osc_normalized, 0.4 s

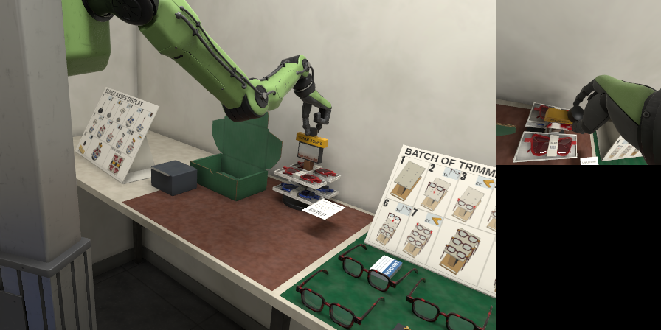R 638 -449 256, 1 0 -100, 68 -73 1, 19, tips 8 23 125, 23 69 126, 6 45 69, -10 42 62. Base. Camera -637 -585 578, 91 24 -34, 28 -96 7

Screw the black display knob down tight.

[0.000, 0.000, 0.000, 0.000, 0.000, 0.000, 1.00, 0.022, 0.079, -0.007, -0.013, -0.080, -0.014, 0.000, 0.000, 0.000, 0.000, 0.000, 0.000, 0.000, 0.000, 0.000]
